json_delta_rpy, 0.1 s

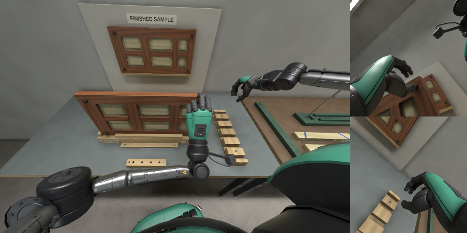R 464 -460 992, 18 -2 -98, 97 -14 18, 24, tips 15 27 125, 24 66 126, 6 66 126, -10 40 66, -21 39 59. L 402 -222 1059, 94 -34 -4, -4 1 -100, 24, tips 15 -27 124, 24 -66 126, 6 -66 126, -10 -40 66, -21 -39 59. Base. Head -18 41. Camera 122 -26 1324, 65 -23 -72, -31 -95 3

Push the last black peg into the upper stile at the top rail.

{"right": {"grip": 0.26}, "left": {"grip": 0.26}}
